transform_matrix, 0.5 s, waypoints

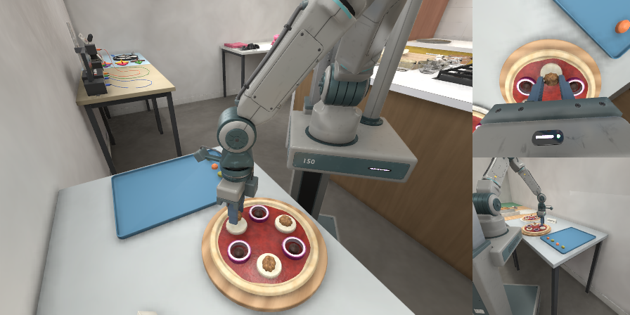R 409 -244 874, 1 -1 -100, -99 14 -1, 30. Base. Camera 771 -160 1285, -81 -19 -56, -22 98 -1
matrix: -0.136 -0.991 0.011 0.409 -0.991 0.136 -0.007 -0.244 0.005 -0.012 -1.000 0.874; gripper: 0.030
base: 0.000 0.000 0.000

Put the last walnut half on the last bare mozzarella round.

matrix: -0.153 -0.988 0.004 0.409 -0.988 0.153 -0.001 -0.242 0.000 -0.004 -1.000 0.871; gripper: 0.029
